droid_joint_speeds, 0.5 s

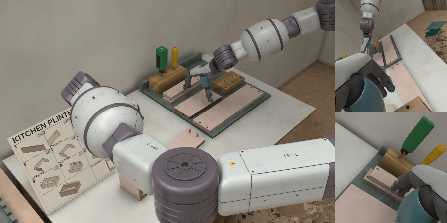R joints 87 51 -102 90 40 -52 77, 776 -325 85, -1 0 -100, 97 -25 -1, 119, tips 22 -13 152, 33 130 153, 9 129 155. L joints 100 47 -95 75 128 -73 -80, 742 252 294, 1 -1 -100, 16 99 -1, 50, tips 21 -23 153, 30 -93 154, 6 -93 154. Torso joints 546. Base. Camera 189 902 1078, 40 -66 -63, -85 -52 0

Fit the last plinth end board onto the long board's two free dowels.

[-0.07, -0.03, 0.01, -0.06, -0.05, 0.05, 0.03, 0.07, 0.000, 0.012, 0.002, 0.000, -0.014, 0.001, 0.000, -0.013, -0.002, 0.00, 0.00, 0.00, 0.00, 0.00, 0.00, 0.00, 0.58, 0.000, 0.000, 0.000, 0.000, 0.000, 0.000, 0.000, 0.000, 0.000, 0.000, 0.000, 0.000, 0.000]
